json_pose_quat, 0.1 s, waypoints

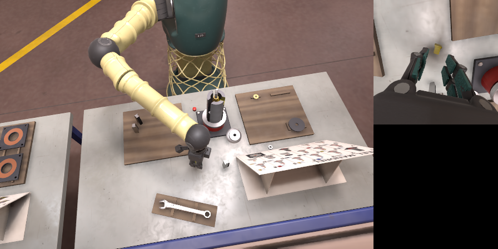R 898 -121 65, 1 0 -100, -90 43 -1, 42. Base. Camera 1200 -153 993, -46 1 -89, 13 99 -6
{"arm": {"position": [0.898, -0.121, 0.065], "rotation": [0.001, -0.536, 0.844, -0.003], "gripper": 0.042}, "base": [0.000, 0.000, 0.000]}

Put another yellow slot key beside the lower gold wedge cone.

{"arm": {"position": [0.900, -0.122, 0.049], "rotation": [0.001, -0.535, 0.845, -0.002]}}
